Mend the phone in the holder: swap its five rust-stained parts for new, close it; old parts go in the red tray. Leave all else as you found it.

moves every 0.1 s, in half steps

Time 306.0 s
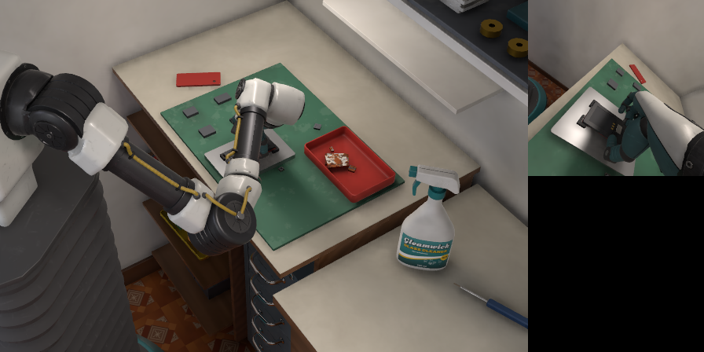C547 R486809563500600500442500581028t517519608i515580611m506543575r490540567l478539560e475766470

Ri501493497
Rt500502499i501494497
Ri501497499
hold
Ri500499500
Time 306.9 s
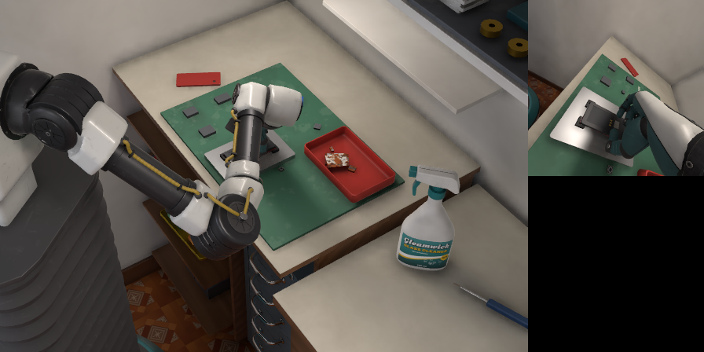C547 R488808562500600500454500589012t517528607i517568608m506543575r490540567l478539560e477762465

R529496480500576500500t500499500i501495500
R527498480500578500500t500499500
R528502482500580500500t500502500
R528506482500580500500t500500499r500500499
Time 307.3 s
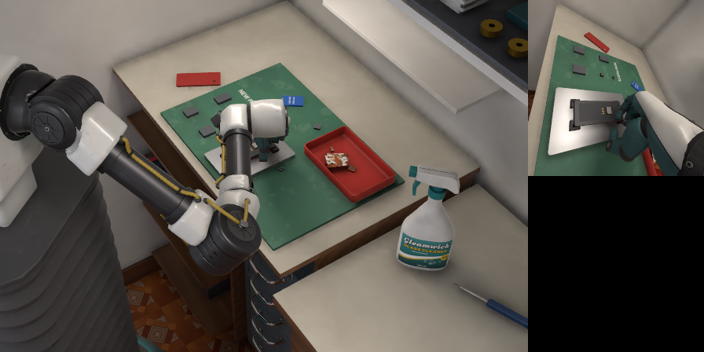C547 R495808557500600500510500600009t517529607i518563608m506543575r490540567l479539560e478758455

R530508484500580500500t500502499i500496499m500500498l500500499
R532512481500580498500t500502500i499500500m500500499
R530514482500580498500t500503500i500497499
R530518482498576500500t500501500i500502500m500500501
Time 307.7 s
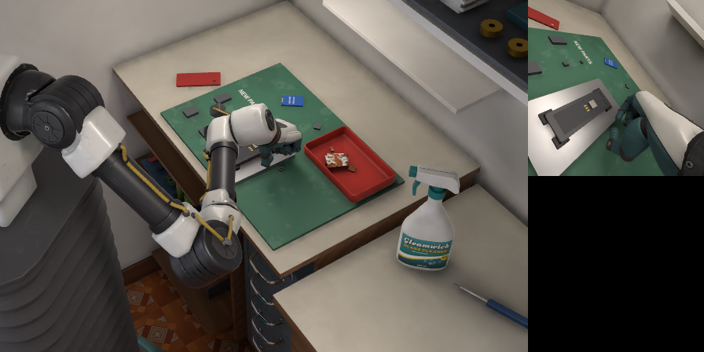C547 R501811553500600501558499582006t517531606i518561607m507543574r490540566l478539559e469766454

R526520484498570500500
R522518487498558500500
R515514490500544498500
R507506495500526498500
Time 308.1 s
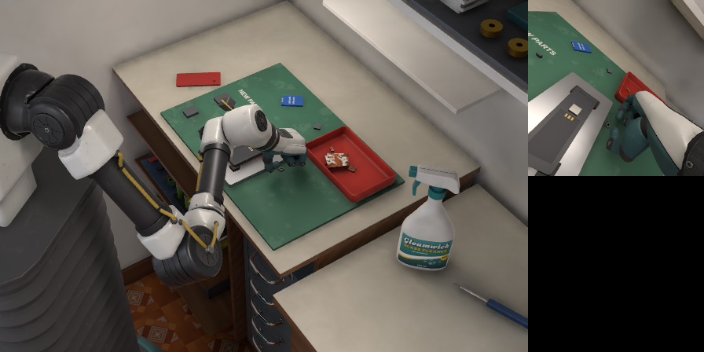C547 R505814551500600501582500557007t517531606i518563607m507543574r490540566l478539559e460776460

hold
hold
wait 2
R498498502
hold
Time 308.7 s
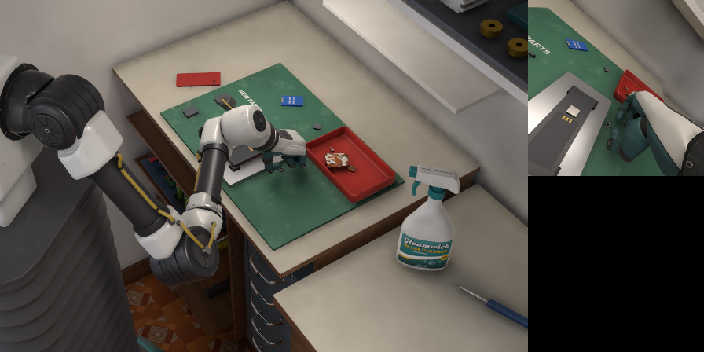C547 R505815551500600500584499555007t517531606i518563607m507543574r490540566l478539559e459777461

R499498504
R498498502
hold
hold
hold
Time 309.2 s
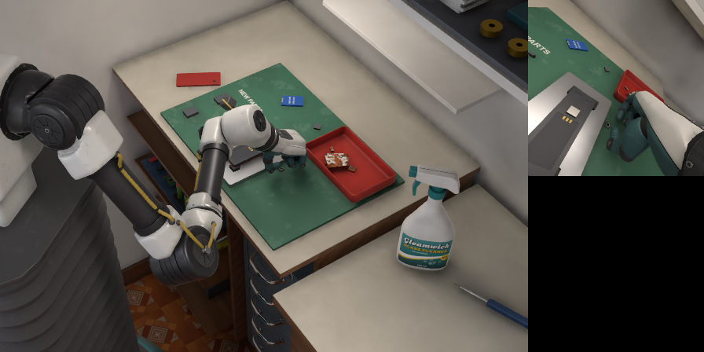C547 R505815551500600500584499555007t517531606i518563607m507543574r490540566l478539559e458777461

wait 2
R495508507500494500500
R491518511500490500500
R493522511
R497518505
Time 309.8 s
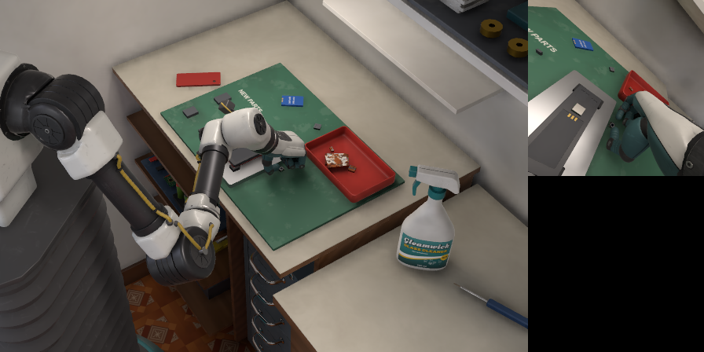C547 R504817552500600500582500558007t517531606i518563607m507543574r490540566l478539559e457779462

R498512502
R498510500
hold
hold
